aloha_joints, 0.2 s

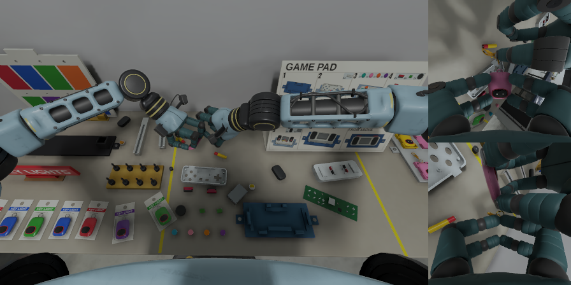R joints 92 38 -109 114 63 -30 40, 474 29 870, 33 63 -70, 50 51 70, 0, tips 18 -6 109, 19 7 109, -19 6 109, -19 -6 109. L joints 69 46 -79 100 117 -69 109, 410 48 876, -30 -64 -70, -30 -64 71, 22, tips 19 19 107, 19 -19 107, -19 -18 106, -19 19 107. Torso joints 631. Base. Head 0 56. Camera 125 1 1319, 56 0 -83, 0 -100 0
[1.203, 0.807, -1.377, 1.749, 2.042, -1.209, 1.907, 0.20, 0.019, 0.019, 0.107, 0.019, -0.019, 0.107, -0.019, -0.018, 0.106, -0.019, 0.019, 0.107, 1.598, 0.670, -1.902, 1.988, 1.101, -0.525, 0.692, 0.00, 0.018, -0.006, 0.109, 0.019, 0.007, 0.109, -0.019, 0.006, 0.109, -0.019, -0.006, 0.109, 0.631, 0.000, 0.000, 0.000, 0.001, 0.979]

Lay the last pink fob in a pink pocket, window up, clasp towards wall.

[1.203, 0.807, -1.377, 1.748, 2.042, -1.209, 1.907, 0.06, 0.019, 0.010, 0.101, 0.019, -0.004, 0.097, -0.019, -0.004, 0.096, -0.019, 0.004, 0.097, 1.568, 0.679, -1.872, 2.046, 0.932, -0.590, 0.839, 0.00, 0.018, -0.004, 0.108, 0.019, 0.004, 0.107, -0.019, 0.002, 0.107, -0.019, -0.003, 0.107, 0.631, 0.000, 0.000, 0.000, -0.001, 0.977]
